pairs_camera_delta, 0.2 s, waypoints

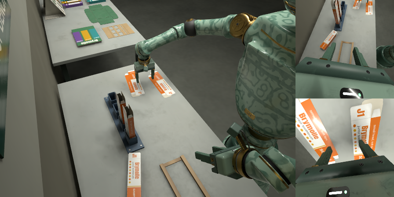R -16 -119 1313, 3 72 69, -94 26 -22, 85. L 177 160 639, -43 6 90, 89 -13 43, 55. Base. Camera 847, -2 -73 -68

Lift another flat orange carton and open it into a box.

R: position x=+35 y=+6 z=+3 rotation rx=-0.4 ry=-0.9 rz=-1.3 | L: position x=+0 y=+0 z=+0 | base forward=+0 left=+0 turn_left=+0.0
